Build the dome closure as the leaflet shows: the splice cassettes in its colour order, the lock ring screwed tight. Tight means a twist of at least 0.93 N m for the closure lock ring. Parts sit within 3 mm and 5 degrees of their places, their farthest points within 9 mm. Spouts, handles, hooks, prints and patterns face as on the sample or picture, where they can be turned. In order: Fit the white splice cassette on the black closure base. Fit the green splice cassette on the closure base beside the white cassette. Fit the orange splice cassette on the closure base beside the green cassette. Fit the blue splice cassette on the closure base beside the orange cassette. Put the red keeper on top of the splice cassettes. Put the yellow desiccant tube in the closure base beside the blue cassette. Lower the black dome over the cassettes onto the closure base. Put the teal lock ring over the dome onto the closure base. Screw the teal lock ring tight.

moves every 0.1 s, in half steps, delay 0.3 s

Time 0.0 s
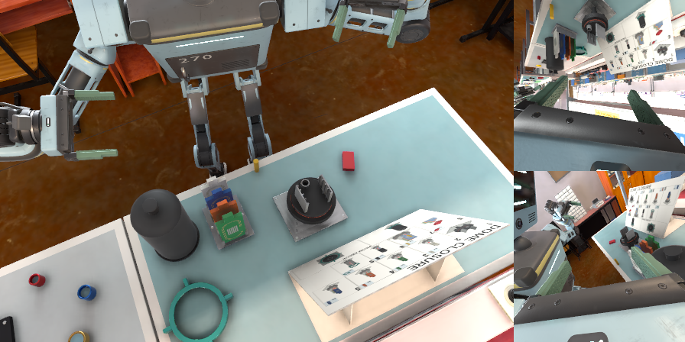C562 R421650360596523518510531406110e350700389 L551644405471550419586476454110e601683466

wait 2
L500502498
L500502496500502500500
L503504492502504500500
L503506490502506498500e499508490
L503508488502508498500e496510480
L503510484502510498500e496512482
L502512480504512498500e497512486
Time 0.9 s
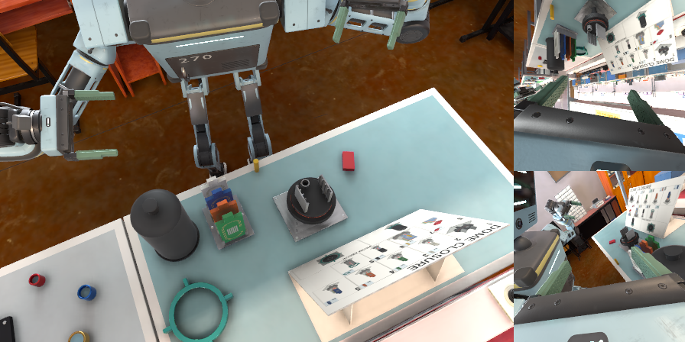C562 R421650360596523518510531406110e350700389 L551644404469551420585476452110e601684465

L500512478504514498500e496512480
L500514474504514498500e494514473
L498518472504516496500e494516473
L495522469504520496500e491516469
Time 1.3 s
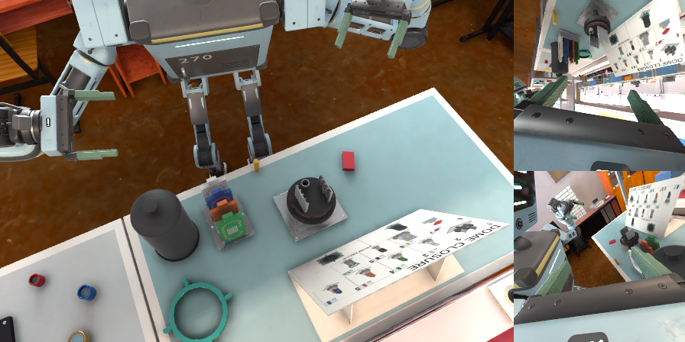C562 R421650360596523518510531406110e350700389 L552647399462554425579476443110e600686461

L493524465504522496500e489518465
L489528461502522494500e489516465
L483530460502524494500e487514461
L479530460504528494500e486512457
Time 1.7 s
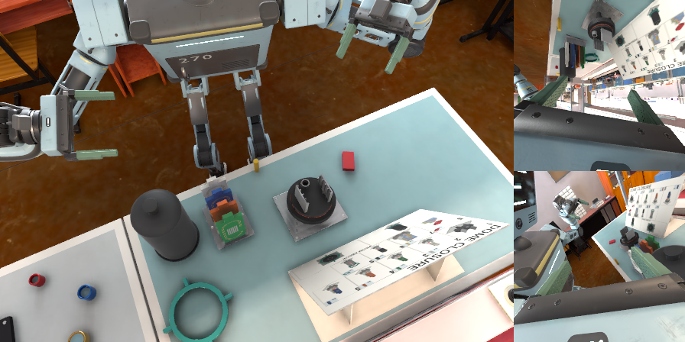C562 R421650360596523518510531406110e350700390 L551651393454557432570477433110e598690454

L476534456503530492500e484510454
L470538455503530490500e482510452
L462538455503532490500e480508448
L456536454501532488500e477506444
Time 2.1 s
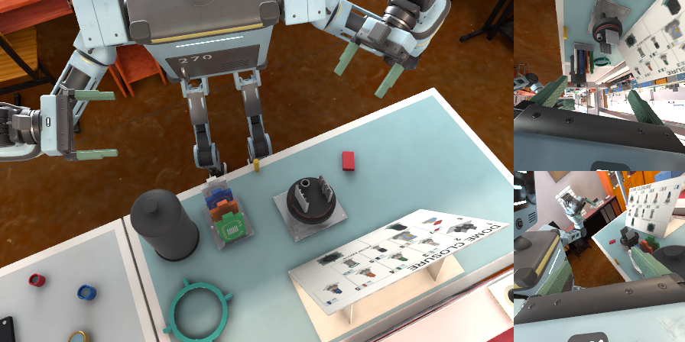C562 R421650360596523518510531406110e350700389 L547658384444561444554476419110e595693445

L448538453501534488500
L440536455499536488500
L432534454497536486500
L423530455495536486500
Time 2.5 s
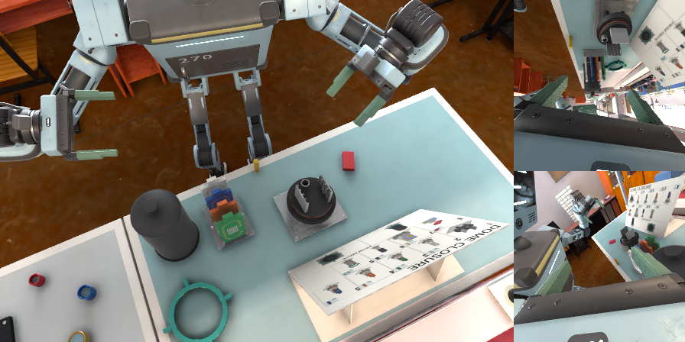C562 R421650360596524518510531406110e350700389 L538666374438567460530474408110e590694432

L417524459495536484500e460484430
L409522462494536479500e456474428
L405520466490534477500e448472427
L404518472490534477500e444470431
